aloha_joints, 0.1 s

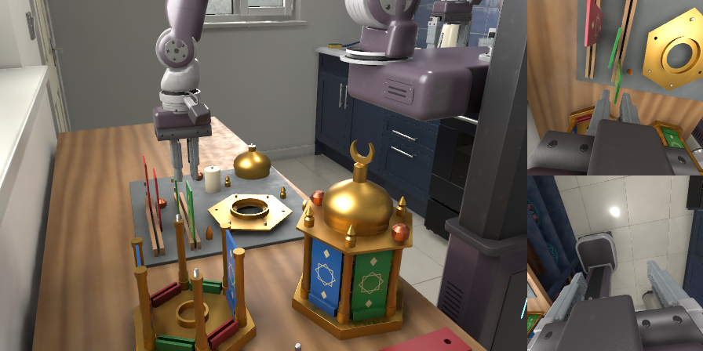R joints 13 0 24 122 0 34 -13, 330 -247 328, 0 0 -100, 0 -100 0, 94. L joints 78 32 34 97 -1 17 -82, 131 541 161, -1 0 -100, -7 -100 0, 18. Torso joints 862. Base. Camera -602 691 464, 85 -36 -39, -39 -92 0
[1.370, 0.563, 0.586, 1.690, -0.018, 0.300, -1.424, 0.19, 0.219, -0.007, 0.423, 2.127, 0.000, 0.600, -0.219, 1.00, 0.862, 0.000, 0.000, 0.000]

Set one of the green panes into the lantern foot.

[1.356, 0.569, 0.593, 1.691, 0.001, 0.285, -1.428, 0.19, 0.219, -0.007, 0.423, 2.126, 0.001, 0.600, -0.220, 1.00, 0.862, 0.000, 0.000, 0.000]
